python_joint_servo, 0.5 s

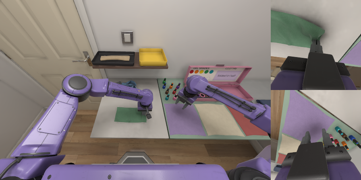R joints 80 73 96 116 -60 -107 -53, 447 -310 143, 0 0 -100, 77 64 0, 43. L joints 99 1 60 87 -58 -71 101, 431 -64 47, -1 0 -100, 0 -100 0, 2. Torso joints 748. Base. Head 0 50. Camera 127 0 679, 64 0 -77, 0 -100 0
right.servo_j([1.390, 1.273, 1.678, 2.019, -1.052, -1.865, -0.933])
right.gripper.move(0.043)
left.servo_j([1.730, 0.011, 1.041, 1.525, -1.008, -1.243, 1.754])
left.gripper.move(0.002)
torso.move(0.748)
base.move(0.000, 0.000, 0.000)
head.move(-0.001, 0.872)

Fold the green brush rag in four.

right.servo_j([1.395, 1.274, 1.680, 2.019, -1.044, -1.872, -0.930])
left.servo_j([1.674, -0.027, 1.028, 1.466, -1.043, -1.221, 1.748])
left.gripper.move(0.000)
torso.move(0.746)
